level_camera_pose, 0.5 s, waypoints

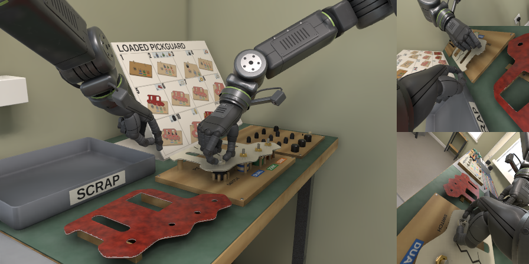R 43 242 652, -3 100 -3, -67 -5 -74, 10, tips 14 23 91, 15 55 91, 5 36 58, -8 34 52, -18 34 47. L -114 206 615, -11 99 8, -62 0 -78, 0, tips 28 -66 80, 24 -92 102, 5 -33 54, -8 -32 50, -19 -32 46. Base. Camera 273, 0 26 96, 100 -1 0
R511560413497600497433495426010t500500500i500500500m500500500r500500500l500500500 L471552404489599508438500422000t500500500i500500500m500500500r500500500l500500500 B500500500

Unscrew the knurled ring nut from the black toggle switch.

R511561413495600497416494446000t501508497i500494498m500500501l500499500 Li500501500
